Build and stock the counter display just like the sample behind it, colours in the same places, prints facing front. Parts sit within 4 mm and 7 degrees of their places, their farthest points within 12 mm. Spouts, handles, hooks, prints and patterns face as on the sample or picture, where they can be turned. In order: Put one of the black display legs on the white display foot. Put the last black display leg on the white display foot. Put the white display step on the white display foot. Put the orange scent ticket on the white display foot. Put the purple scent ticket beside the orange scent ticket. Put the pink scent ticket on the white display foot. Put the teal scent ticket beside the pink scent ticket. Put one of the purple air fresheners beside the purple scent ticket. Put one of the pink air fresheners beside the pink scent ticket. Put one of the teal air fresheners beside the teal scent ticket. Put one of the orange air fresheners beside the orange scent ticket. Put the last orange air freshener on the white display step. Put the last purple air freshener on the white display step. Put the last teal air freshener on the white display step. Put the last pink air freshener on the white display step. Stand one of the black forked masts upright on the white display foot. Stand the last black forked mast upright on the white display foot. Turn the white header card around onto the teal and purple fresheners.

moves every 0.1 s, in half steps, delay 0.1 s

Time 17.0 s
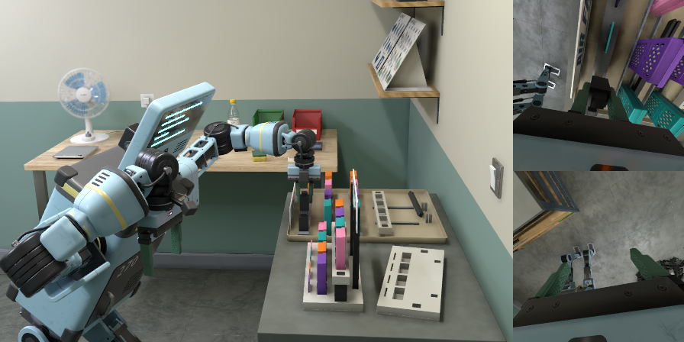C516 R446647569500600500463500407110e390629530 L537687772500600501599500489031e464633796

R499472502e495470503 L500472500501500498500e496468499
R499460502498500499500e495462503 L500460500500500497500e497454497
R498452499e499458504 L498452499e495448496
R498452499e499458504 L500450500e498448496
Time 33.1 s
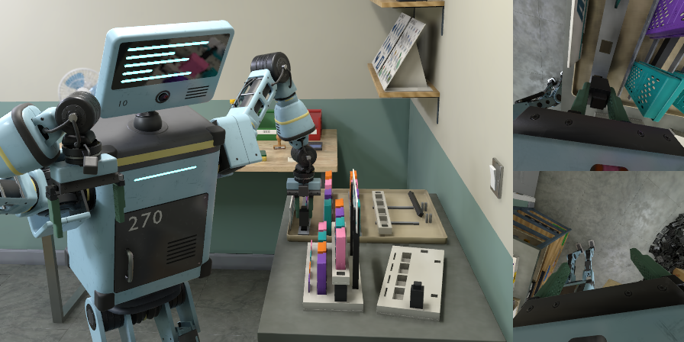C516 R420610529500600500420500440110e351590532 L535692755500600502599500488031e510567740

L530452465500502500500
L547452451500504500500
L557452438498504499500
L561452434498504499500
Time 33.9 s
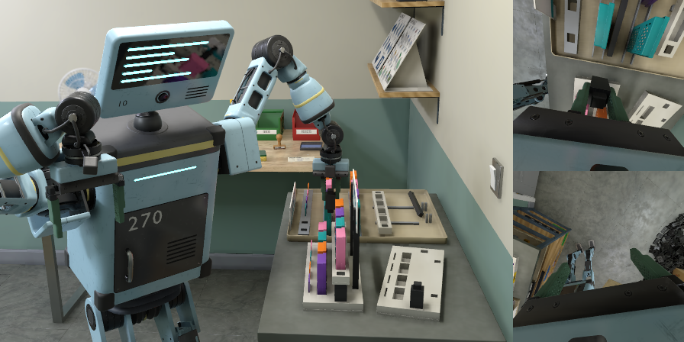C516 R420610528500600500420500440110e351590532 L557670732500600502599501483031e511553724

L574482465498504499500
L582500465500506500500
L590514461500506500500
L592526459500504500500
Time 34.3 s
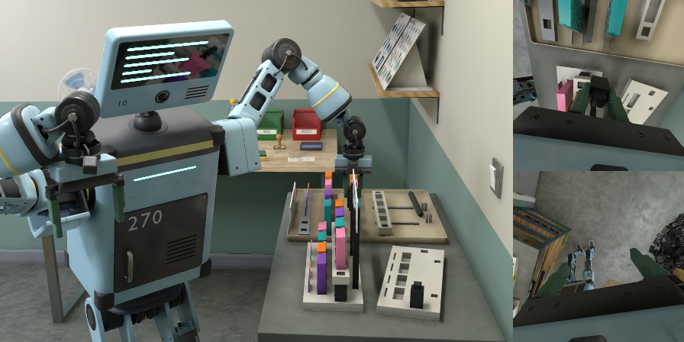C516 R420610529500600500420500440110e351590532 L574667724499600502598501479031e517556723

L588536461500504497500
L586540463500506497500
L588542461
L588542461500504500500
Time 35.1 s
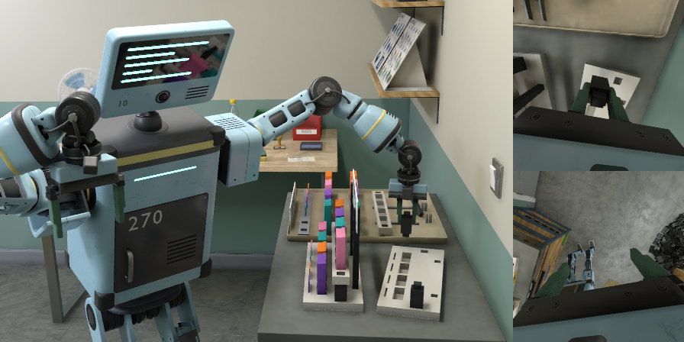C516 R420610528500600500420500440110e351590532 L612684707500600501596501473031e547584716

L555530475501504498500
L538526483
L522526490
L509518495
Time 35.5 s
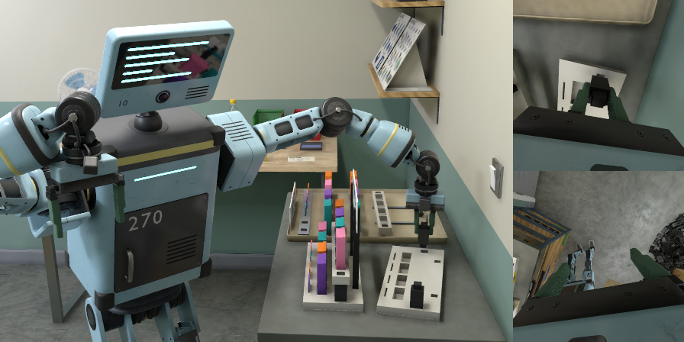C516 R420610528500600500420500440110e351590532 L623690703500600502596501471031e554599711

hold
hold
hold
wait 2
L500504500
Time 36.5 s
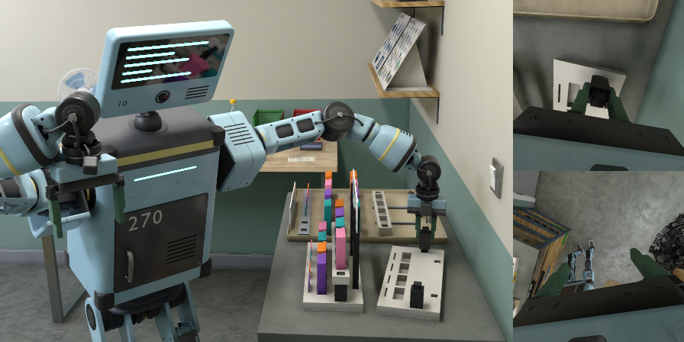C516 R420610528500600500420500440110e351590532 L623694703500600502596500471031e555602710

L498510499
L498512499
L498514499
L500516497
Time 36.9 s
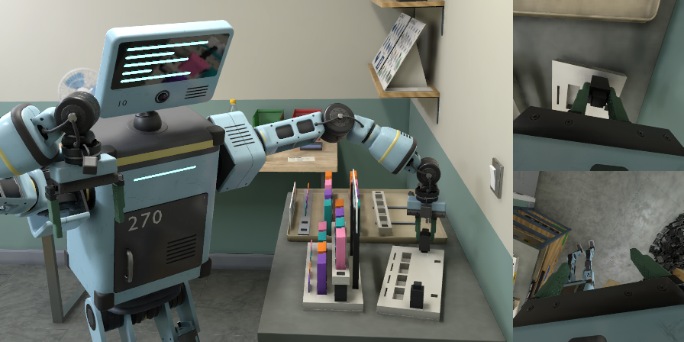C516 R420610528500600500420500440110e351590532 L623695703501600503596500471031e555603709

L500516497
L498518499496500502500
L498518499
L500518497
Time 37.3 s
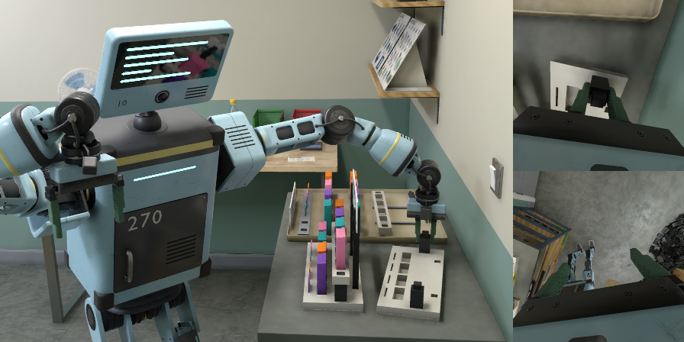C516 R419610528500600500420500440110e351590532 L623697703500600502596500471031e556605709

L500518497
L500520497
L501502498500500500500
hold
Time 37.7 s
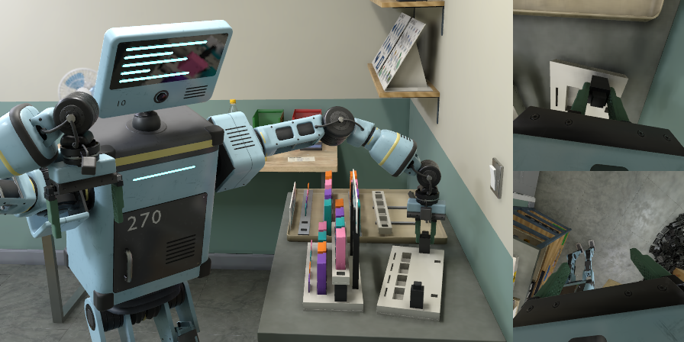C516 R419610528500600500420500440110e351590532 L623697703500600501596500471031e556606709

hold
hold
hold
hold
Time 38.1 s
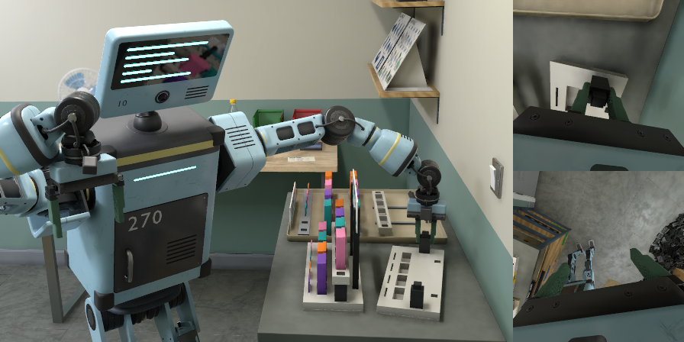C516 R419610528500600500420500440110e351590532 L623697703500600502596500471031e556605709

L500508497
L500512497
L498516499
L498520499
L498522499
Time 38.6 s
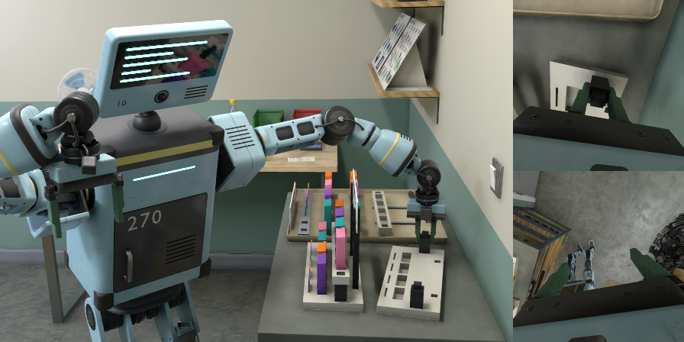C516 R419610528500600500420500440110e351590532 L623697703500600502596500471031e556606709

hold
hold
L498524499
L498528499
L498532499
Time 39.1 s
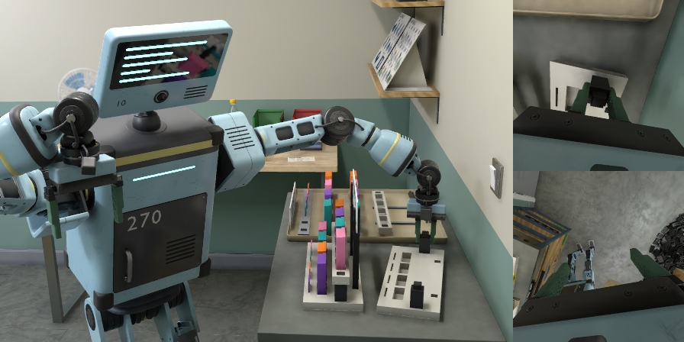C516 R419610528500600500420500440110e351590532 L623697703501600502596500471031e556606709

L498534499
hold
hold
L497536497
L498540496
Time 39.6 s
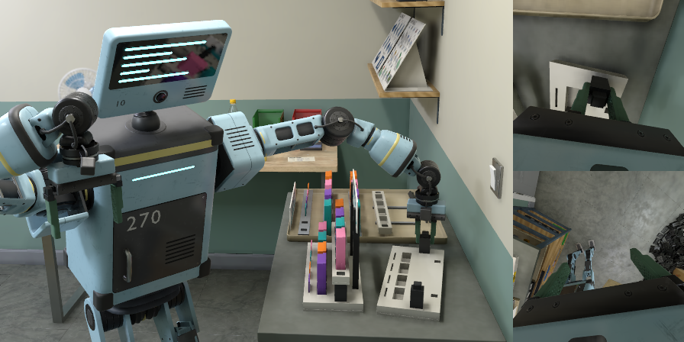C516 R419610528500600500420500440110e351590532 L623697703501600502596500471031e556606709

L498542496
L498540499
L498536499
hold
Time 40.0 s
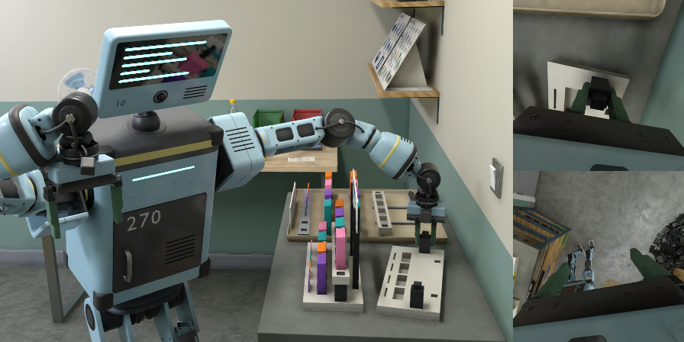C516 R419610528500600500420500440110e351590532 L623699703501600502596500471031e557607708

hold
hold
L498518499
L498506499500500500511
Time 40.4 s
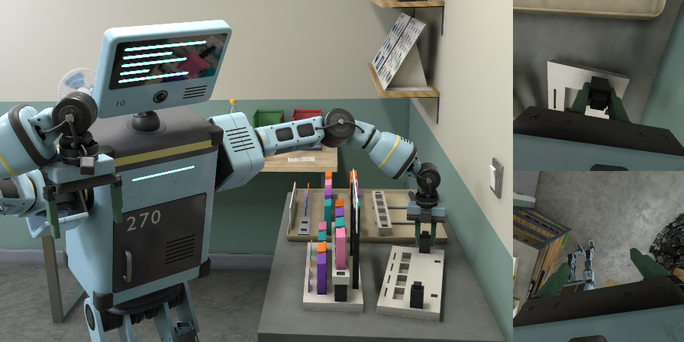C516 R419610528500600500420500440110e351590532 L623699703501600502596500471031e557607708

L498504499
L498500499
hold
L497496500500500500516
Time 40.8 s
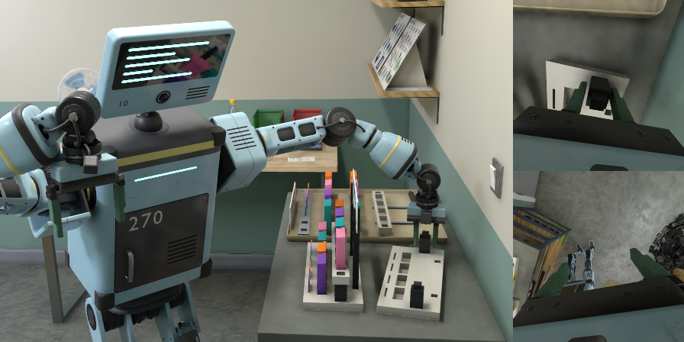C516 R420610528500600500420500440110e351590532 L623699702501600502596500471042e556606709

L500490500
L502480501
L500462500
L498450499
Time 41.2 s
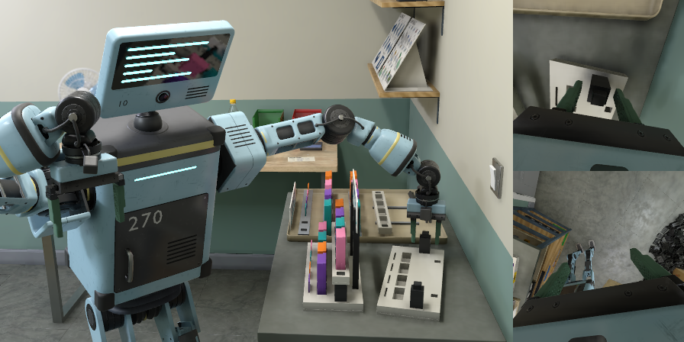C516 R420610529500600500420500440110e351590532 L623697703501600502596500471058e556604710

L499456502
L499472504
L499488502
L500498500
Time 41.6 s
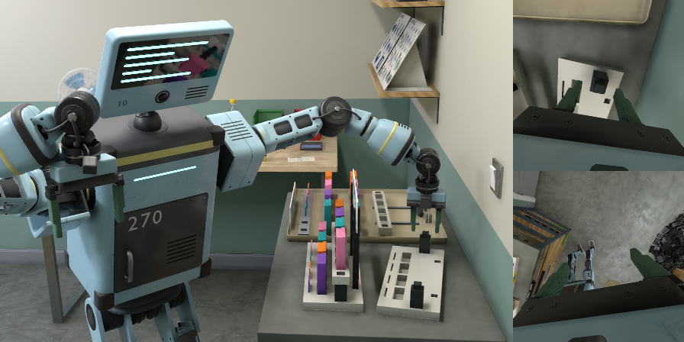C516 R420610528500600500420500440110e351590532 L623687703501600502596500471058e554599712

hold
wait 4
L501502498
hold
hold
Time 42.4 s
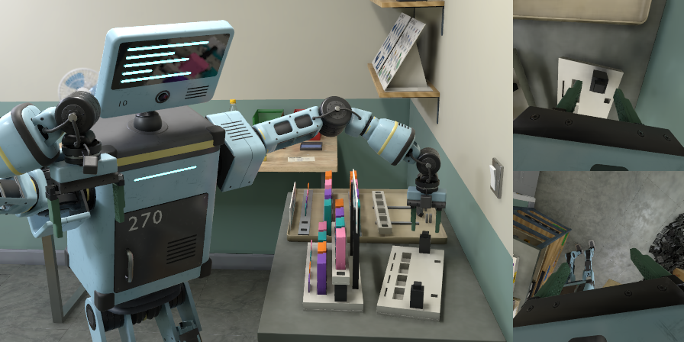C516 R420610528500600500420500440110e351590532 L623687703501600502596500471058e554599711

hold
B497502498
B490508490
B479516479
B470524469
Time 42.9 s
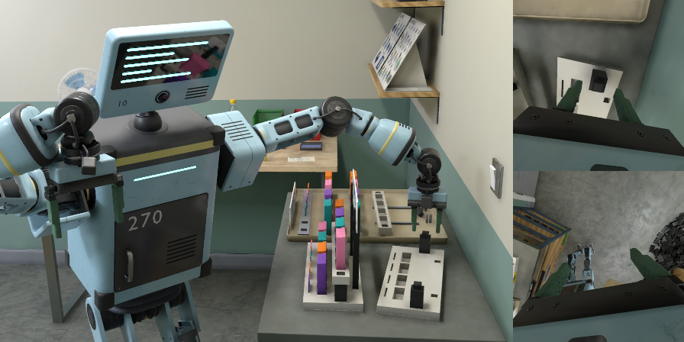C516 R418610530500600500419500441110e350590535 L624687702501600502595500469058e555599712

B463529463
B461532460
L500502500 B462531461
B467527466
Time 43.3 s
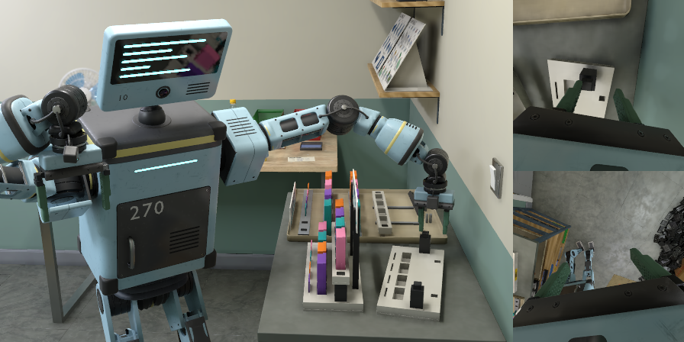C516 R408610548500600500414500449110e339590563 L628688700501600502592500461058e562599717

B475520474
B485512484
hold
hold
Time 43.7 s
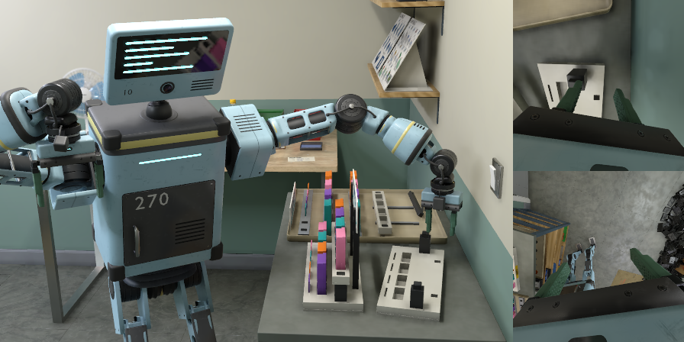C516 R400609568500600499410500457110e333590585 L634688698501600502588500452058e567599720

hold
hold
hold
hold
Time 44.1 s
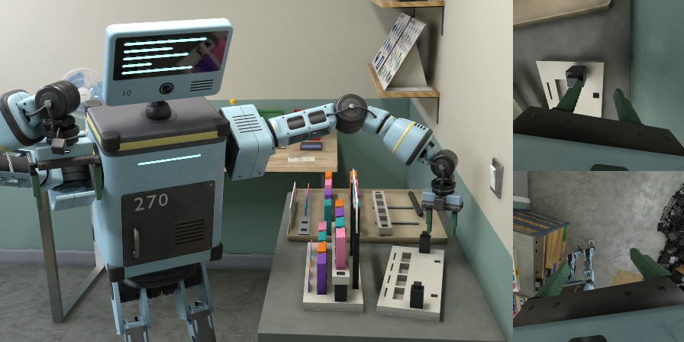C516 R399610567500600500409500458110e333590584 L634688697501600502588500452058e567599720

hold
hold
L499490502
L499478507
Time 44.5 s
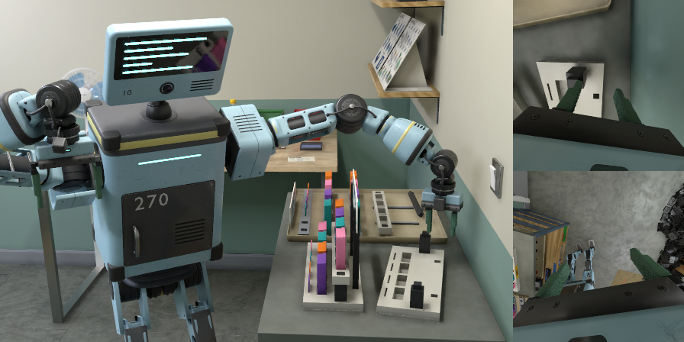C516 R399610567500600500409500458110e333590584 L634688697501600502588500452058e567599720

L496474517500498500500
L491478532502496501500
L486492554502494501500
L481504573500492500500
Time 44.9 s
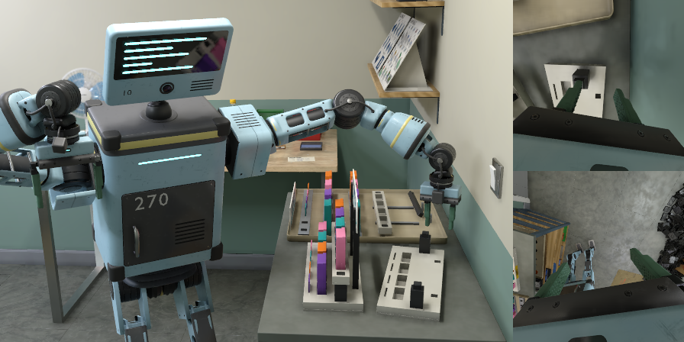C516 R399610567500600500409500458110e333590585 L633683701501600502588500453058e566595723

L478514586499490502500
L477514596500490500500
L476516600500488500500
L474514599500488500500
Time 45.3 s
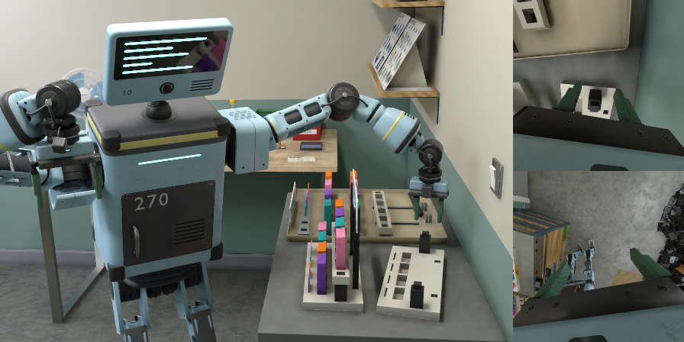C516 R399610568500600500409500458110e333590585 L628685719501600502591500459058e562591733

L474514599502490501500
L476516600502490501500
L476516600500488500500
L476514600500488500500
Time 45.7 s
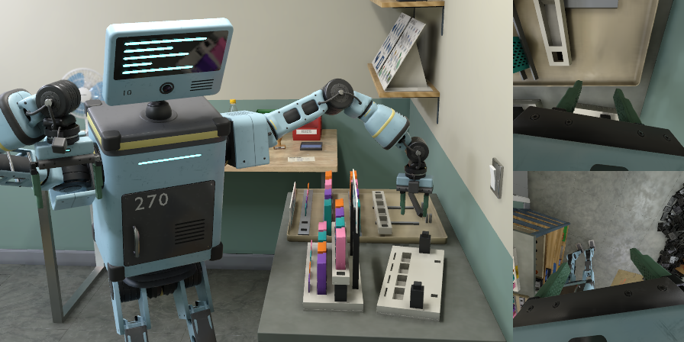C516 R399610567500600500409500458110e333590585 L622688740500600502594500467058e558589740

L474514599502490501500
L476516597502490501500
L476516597500488500500
L474514599500488500500
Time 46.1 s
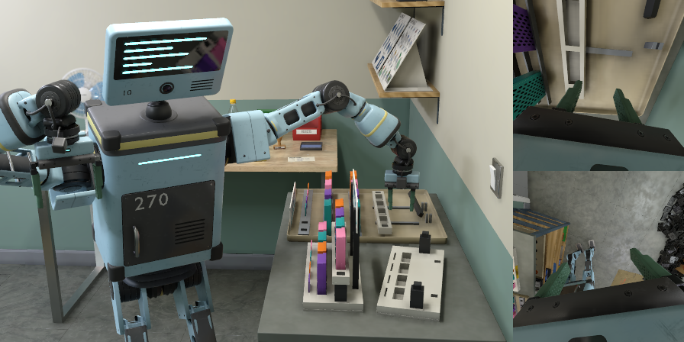C516 R399610567500600500409500458110e333590585 L617691762500600502597500475058e555591747

L474514599500490500500
L477516596500490500500
L479514587503490500500e500534516
L479512574503492500500e502532513
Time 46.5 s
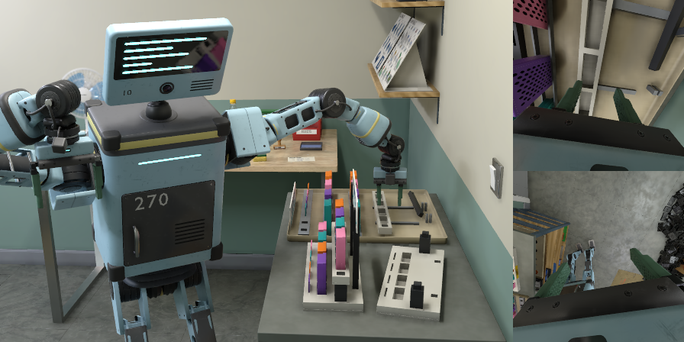C516 R399610567500600500409500458110e333590585 L611694783500600501599500483058e553598753

L485508552502494501500
L491504532500496500500
L497502516
hold
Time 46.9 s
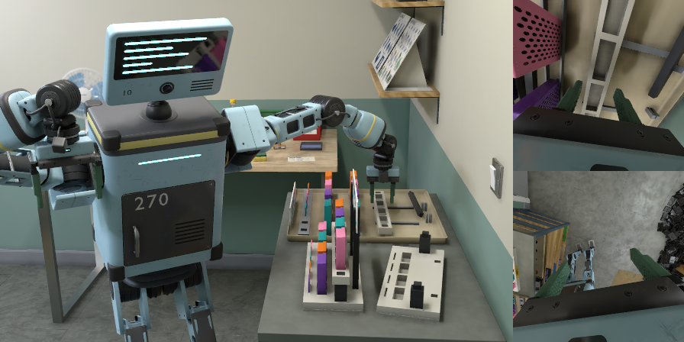C516 R399610567500600500409500458110e333590585 L608696795500600501599500488058e553603755

hold
hold
hold
L500510500
L498522499
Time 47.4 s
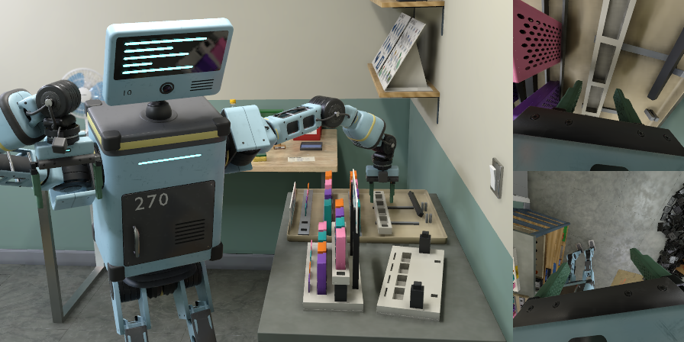C516 R399610567500600500409500458110e333590585 L608696796500600502599500488058e553604755

L498536499502500501500
L500542500
L500536500
L500522500
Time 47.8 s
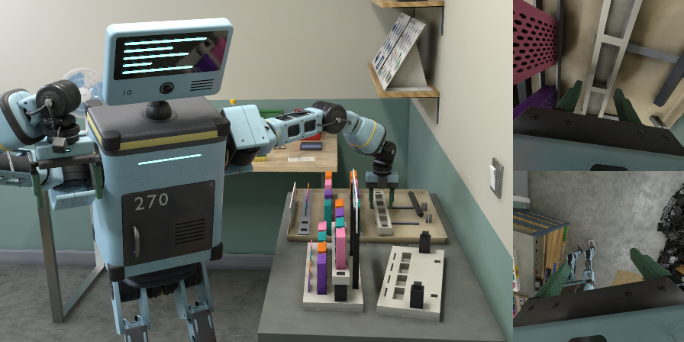C516 R399610567500600500409500458110e333590585 L608703796499600502599501488058e555609754

L502510501
hold
hold
L500500500500500500460
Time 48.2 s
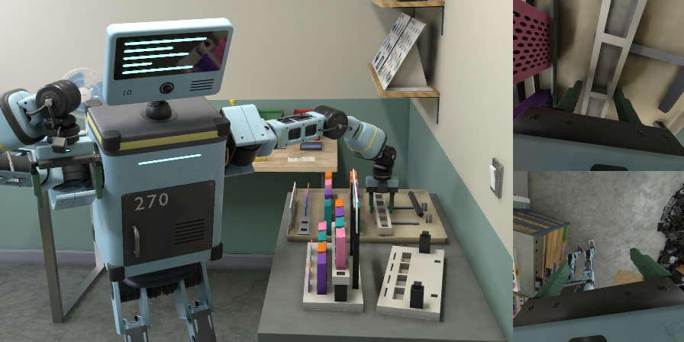C516 R399610567500600500409500458110e333590585 L608706796500600502599501488058e555612754

L500500500500500500460
L500500500500500500460
L500500500500500500460
L500500500500500500490
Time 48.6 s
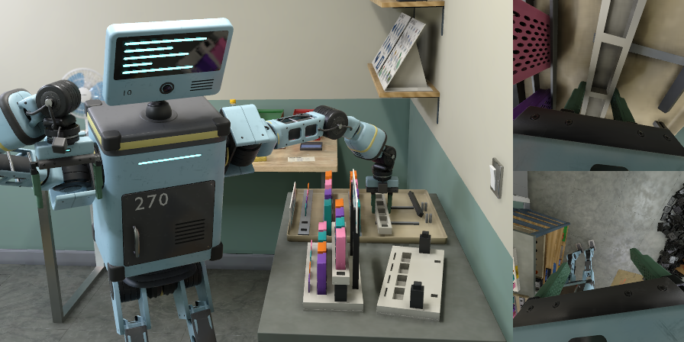C516 R399610567500600500409500458110e333590585 L608706796500600502599501488044e555612754

L500500500500500500490
L500500500500500500490
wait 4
L500488500
L500474497
L498456490
L498444477
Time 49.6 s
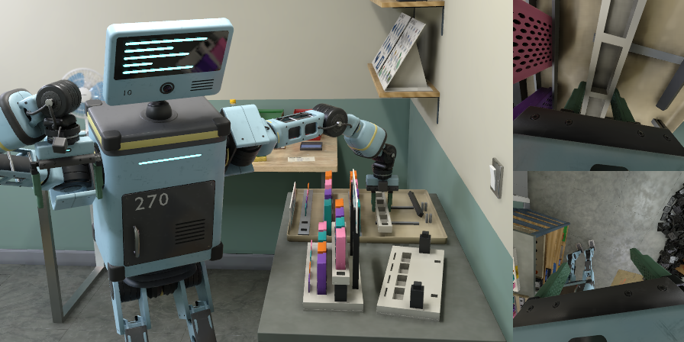C516 R400610567500600500409500458110e333590585 L608704795500600502599501488044e555610754

L500450456
L503464434498502499500
L504478412498504499500
L503484398499504502500
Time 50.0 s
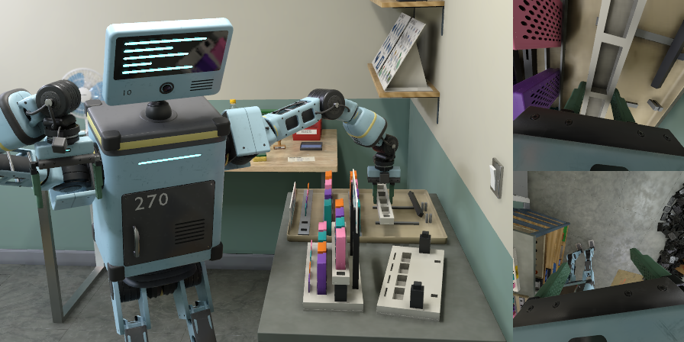C516 R399610567500600500409500458110e333590585 L608694787500600502599500488044e553596753

L502486392499506502500
L502486392
L501486393498504499500
L501488393500504500500
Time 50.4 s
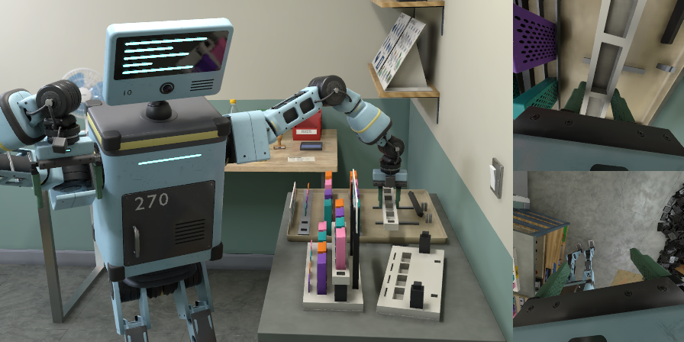C516 R399610567500600500409500458110e333590584 L609692767500600502599500484044e553585746

L501488393499504502500
L502488395497504500500
L502486395498504499500
L501486393500504500500e511482447
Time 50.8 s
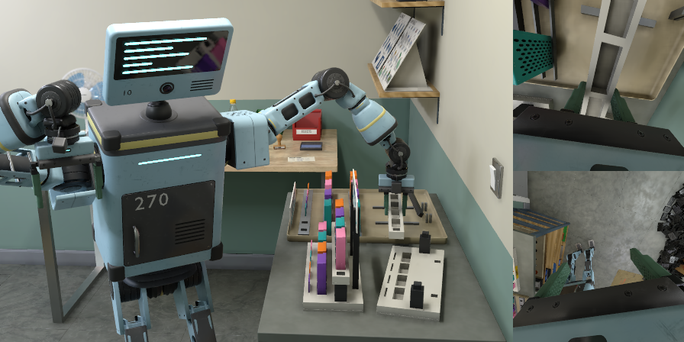C516 R399610567500600500409500458110e333590585 L609689743500600502598500482044e554579737

L501486393500504500500e511484444
L501488393499504502500e510490448
L502488395497506500500e508492450
L502488395e508494447
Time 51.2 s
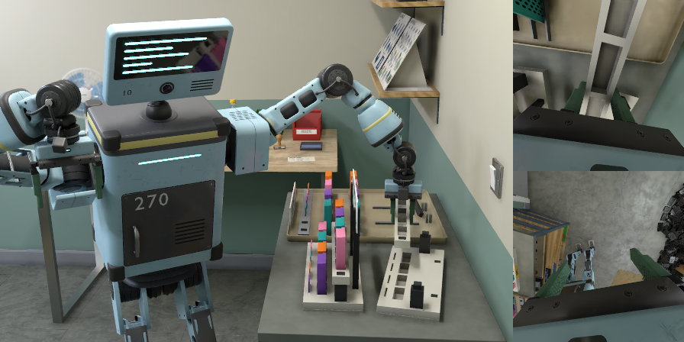C516 R399610567500600500409500458110e333590585 L610686717500600502598500478044e557575725

L501486393500504500500
L501488393500504500500
L501490393500504500500
L502490395498504499500
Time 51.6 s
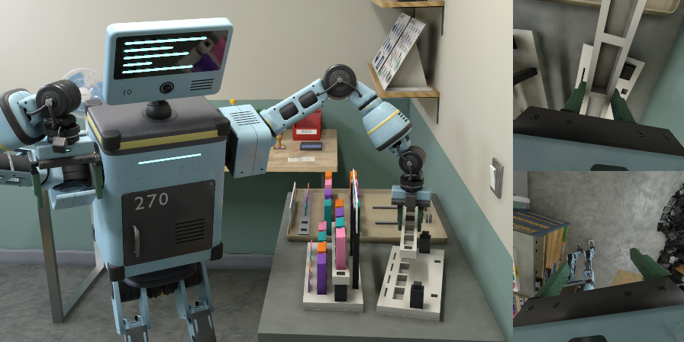C516 R399610567500600500409500458110e333590585 L610684693500600502597500475044e559574712

L501492396498504499500
L501492399498504499500
L501496415500504500500e500512445
L502500436499504502500e499512452
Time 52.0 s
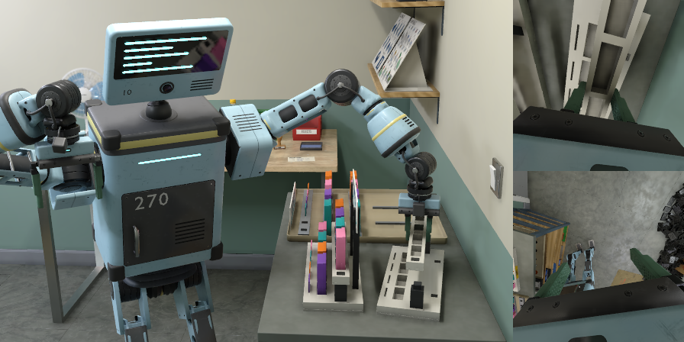C516 R399610567500600500409500458110e333590585 L611682673501600502596500473044e560576699

L499508460e505516470
L501512480
L501512496
hold
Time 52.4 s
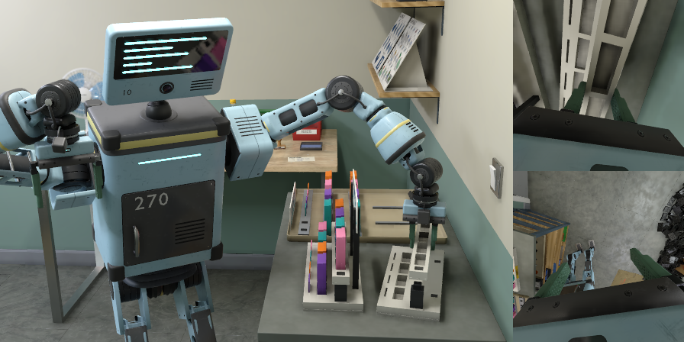C516 R399610567500600500409500458110e333590585 L611684661500600501596500471044e560579692

hold
hold
hold
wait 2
L498502499
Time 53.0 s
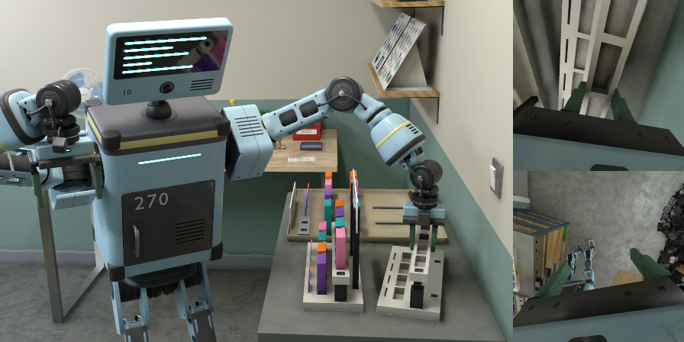C516 R399610567500600500409500458110e333590585 L611685661500600501596500471044e560580692

L498506499
L498508499
L500510500501502498500
L499510502
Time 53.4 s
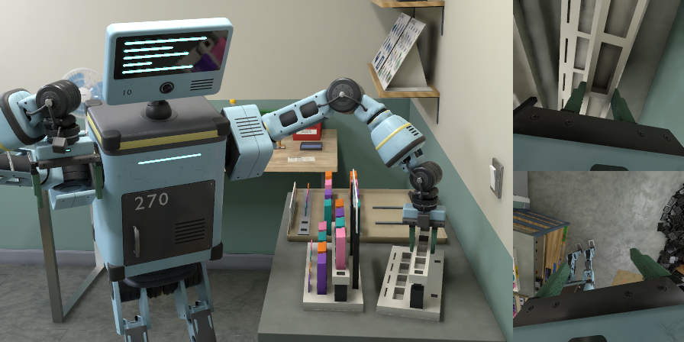C516 R399610567500600500409500458110e333590585 L611686660500600501596500471044e561581691

L499510502500500500500
L500508500
L500510500
L500510500
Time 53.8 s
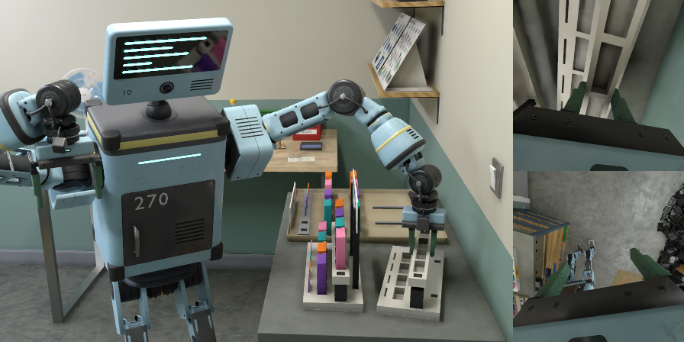C516 R399610567500600500409500458110e333590585 L611688661501600501596500470044e561582691

L500512500
L500512500
L500512500
L500512500
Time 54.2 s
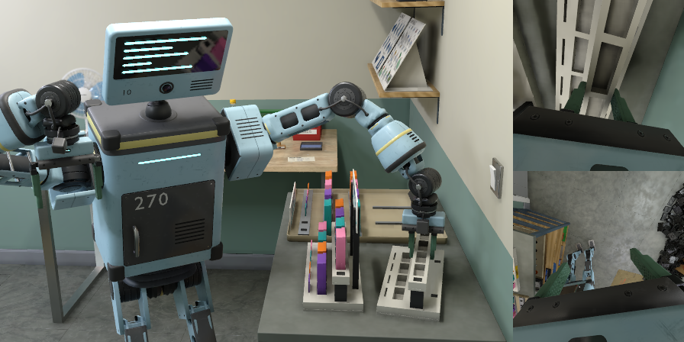C516 R399610567500600500409500458110e333590585 L611690661501600501596500470044e562583690

L500512497
L500516497
L500520500
hold
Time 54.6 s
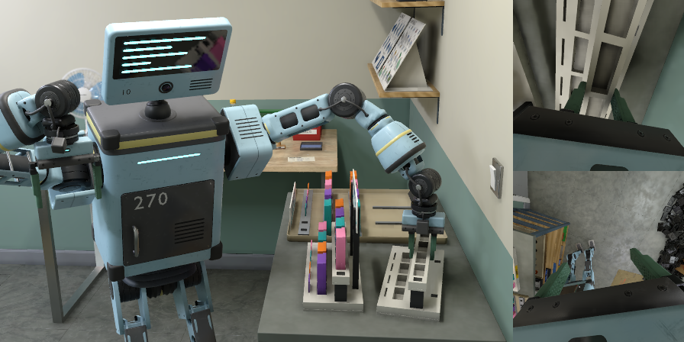C516 R399610568500600500409500458110e333590585 L611691661501600501596500470044e562584691

hold
L500510500
L500502500500500500510
L500500500
hold
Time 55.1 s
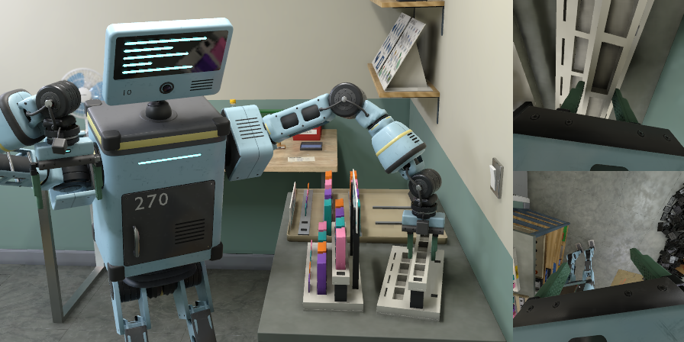C516 R399610567500600500409500458110e333590585 L611691661500600501596500471050e562584691

hold
L499496502
L500488500
L502474501
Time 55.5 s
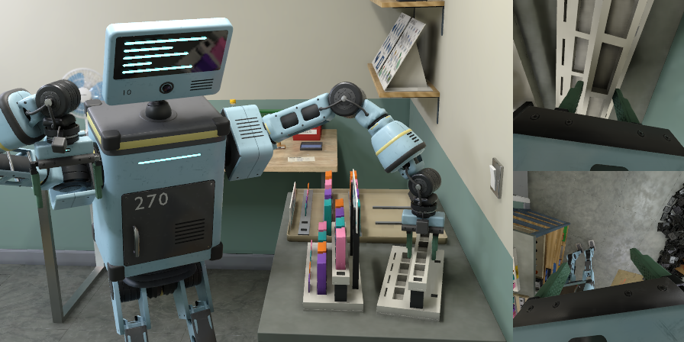C516 R399610567500600500409500458110e333590585 L611690661501600501596500470054e562583691

L498460506
L494450516
L490458533
L483472554500498500463
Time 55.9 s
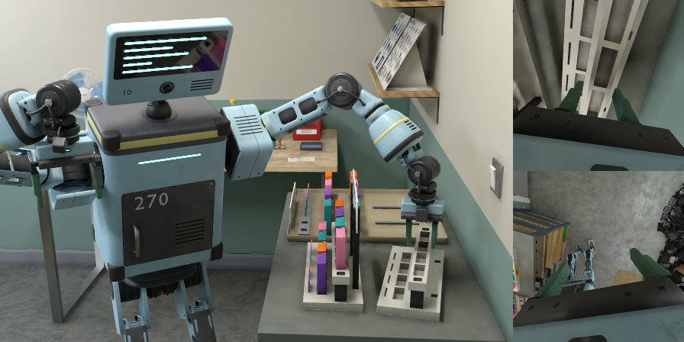C516 R399610567500600500409500458110e333590585 L610681663501600501596499470054e560578694

L475486576e481462544
L471494593502498501500e479464553
L467498601502496501500e479468559
L466498602
